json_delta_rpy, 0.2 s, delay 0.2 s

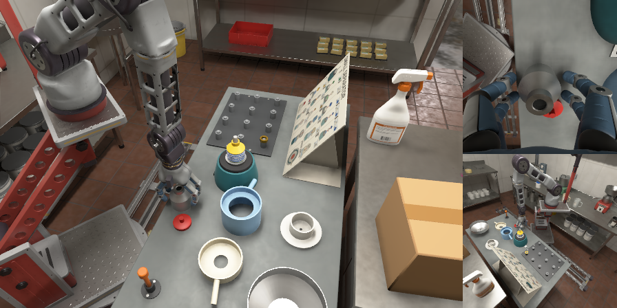R 344 -338 819, 0 0 -100, 70 -71 1, 74, tips 18 -45 147, 18 45 147, -18 45 147, -18 -45 147. Base. Camera 153 -955 1625, 37 60 -71, 83 -55 -3

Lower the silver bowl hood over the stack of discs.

{"arm": {"grip": 0.50, "thumb": {"thumb_x": 0.0, "thumb_y": 1.8, "thumb_z": 0.0}, "index": {"index_x": 0.0, "index_y": -2.2, "index_z": 0.0}, "middle": {"middle_x": 0.0, "middle_y": -2.2, "middle_z": 0.0}, "ring": {"ring_x": 0.0, "ring_y": 2.2, "ring_z": 0.0}}}
